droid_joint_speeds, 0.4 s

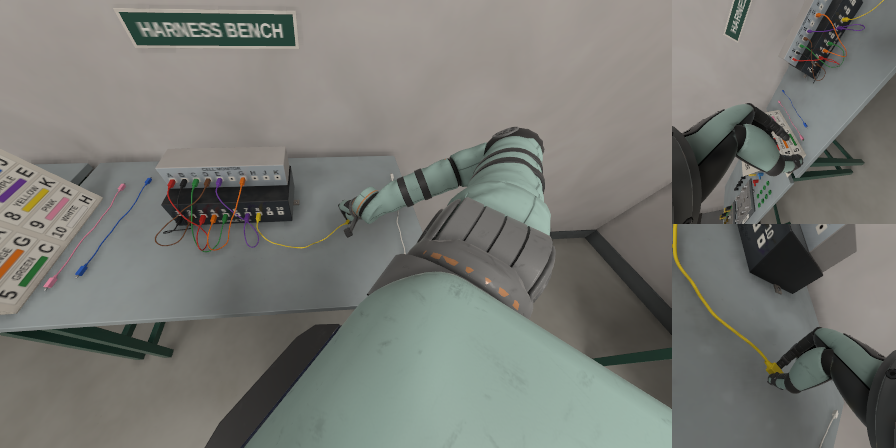R joints 0 86 -41 122 30 -63 97, 320 -444 49, -4 -20 -98, 97 -23 0, 3, tips 13 27 105, 14 48 105, 5 37 57. L joints 66 87 -51 105 112 -68 7, 499 325 353, 17 18 -97, -72 70 0, 15, tips 13 -20 104, 13 -59 105, 5 -36 62. Torso joints 359. Base. Head -49 51. Camera 56 -57 633, 39 -47 -79, -75 -66 2

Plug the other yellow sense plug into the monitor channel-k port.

[0.72, -0.02, -0.18, -0.16, 0.60, 0.46, -1.30, 1.00, 0.002, 0.005, -0.003, 0.001, -0.007, -0.003, 0.000, 0.000, -0.005, 0.00, 0.00, 0.00, 0.00, 0.00, 0.00, 0.00, 0.81, 0.000, 0.000, 0.000, 0.000, 0.000, 0.000, 0.000, 0.000, 0.000, 0.000, 0.000, 0.000, 0.000, 0.00, 0.00]
